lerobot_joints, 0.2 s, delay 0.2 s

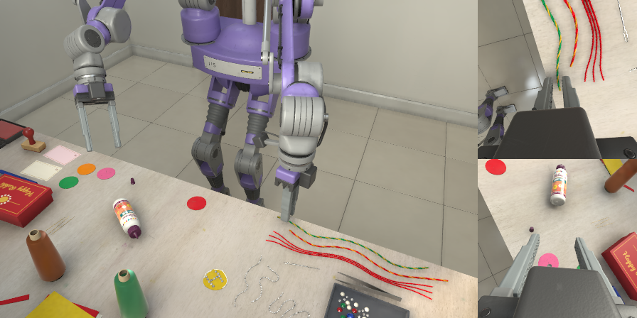R joints -6 42 116 30 52 -68, 684 -10 99, 48 45 -75, 82 -54 20, 51. L joints 20 64 97 3 82 61, 636 426 25, 0 0 -100, 99 -15 0, 13. Torso joints 284. Camera 1184 557 598, -72 -33 -61, -42 91 1
{"right_j1.pos": -5.5, "right_j2.pos": 42.0, "right_j3.pos": 116.0, "right_j4.pos": 30.2, "right_j5.pos": 51.5, "right_j6.pos": -68.2, "right_grip.pos": 64, "left_j1.pos": 20.2, "left_j2.pos": 64.2, "left_j3.pos": 96.9, "left_j4.pos": 3.0, "left_j5.pos": 82.4, "left_j6.pos": 61.2, "left_grip.pos": 16, "t1.pos": 284.1}

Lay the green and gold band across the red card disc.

{"right_j1.pos": -5.5, "right_j2.pos": 42.1, "right_j3.pos": 115.9, "right_j4.pos": 30.2, "right_j5.pos": 51.5, "right_j6.pos": -68.2, "right_grip.pos": 64, "left_j1.pos": 20.0, "left_j2.pos": 65.5, "left_j3.pos": 98.7, "left_j4.pos": 3.0, "left_j5.pos": 82.5, "left_j6.pos": 61.3, "left_grip.pos": 16, "t1.pos": 284.0}
